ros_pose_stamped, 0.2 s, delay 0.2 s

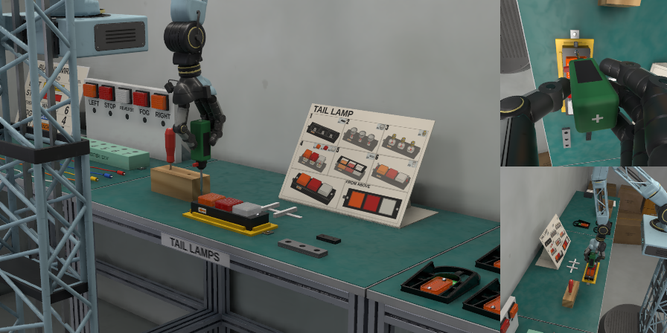R 448 11 213, 14 -3 -99, 99 -3 14, 37, tips 0 -26 174, 30 28 178, 0 34 178, -30 17 175. Camera -1049 -1587 669, 71 67 -24, 69 -73 0
pose: {position: {x: 0.4475, y: 0.0105, z: 0.2131}, orientation: {x: 0.717, y: 0.694, z: 0.041, w: 0.059}}
gripper: {position: 0.0366}
thumb: {thumb_x: 0.0000, thumb_y: -0.0260, thumb_z: 0.1742}
index: {index_x: 0.0303, index_y: 0.0280, index_z: 0.1776}
middle: {middle_x: 0.0000, middle_y: 0.0339, middle_z: 0.1784}
ring: {ring_x: -0.0303, ring_y: 0.0166, ring_z: 0.1748}

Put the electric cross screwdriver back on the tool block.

pose: {position: {x: 0.4477, y: 0.0100, z: 0.2297}, orientation: {x: 0.709, y: 0.701, z: 0.042, w: 0.058}}
gripper: {position: 0.0213}
thumb: {thumb_x: 0.0000, thumb_y: -0.0093, thumb_z: 0.1685}
index: {index_x: 0.0303, index_y: 0.0162, index_z: 0.1744}
middle: {middle_x: 0.0000, middle_y: 0.0161, middle_z: 0.1740}
ring: {ring_x: -0.0303, ring_y: 0.0162, ring_z: 0.1747}
